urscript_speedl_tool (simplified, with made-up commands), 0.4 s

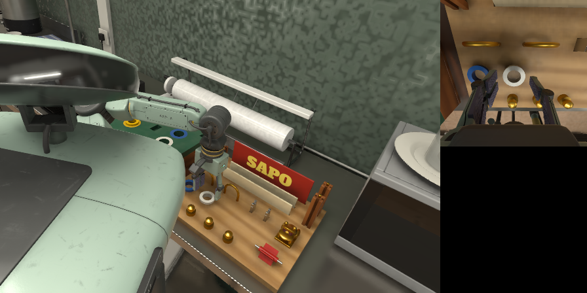R 31 634 634, 0 100 0, 79 0 -61, 63. Base. Camera 704, 6 59 80, 99 -11 0

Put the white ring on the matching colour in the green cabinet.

speedl(in_tool([0.000, 0.001, 0.012, 0.00, 0.00, 0.00]), a=5)
rq_move(122)
set_base([0.000, 0.000, 0.000])
